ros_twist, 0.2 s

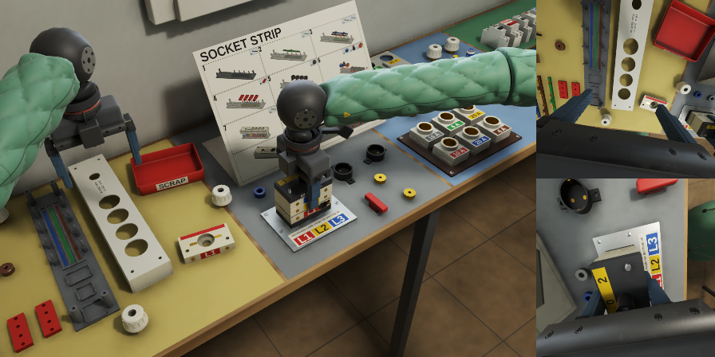R 771 -35 56, 0 0 -100, -100 -9 0, 56. L 870 306 200, 0 0 -100, 0 -100 0, 110. Camera 148 323 747, 68 -31 -67, -46 -89 -5

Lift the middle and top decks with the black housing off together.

right_twist: {linear: {x: 0.002, y: -0.004, z: 0.090}, angular: {x: 0.00, y: 0.00, z: 0.00}}
right_gripper: {position: 0.046}
left_twist: {linear: {x: 0.002, y: -0.001, z: -0.001}, angular: {x: 0.00, y: 0.00, z: 0.00}}
left_gripper: {position: 0.110}
